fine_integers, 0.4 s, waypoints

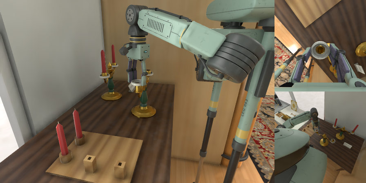R 558 67 227, 0 0 -100, 67 -74 0, 56. Base. Camera 567 716 440, -1 -92 -38, -100 1 0
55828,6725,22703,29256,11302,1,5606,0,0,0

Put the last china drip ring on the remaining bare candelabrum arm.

55580,6465,21750,29270,11274,-2,4864,-5,7,-1
